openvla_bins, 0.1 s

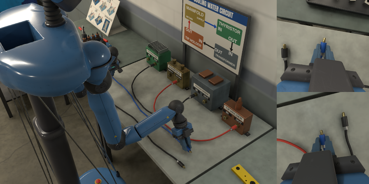R 241 275 1527, 28 90 34, -84 40 -37, 17. L -187 -120 2063, -12 55 83, 85 -37 37, 17. Base. Camera 1223, -6 -78 -63

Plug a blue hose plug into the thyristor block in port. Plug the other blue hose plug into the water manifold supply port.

132 112 127 130 127 120 0 133 116 123 129 132 131 0 128 128 128
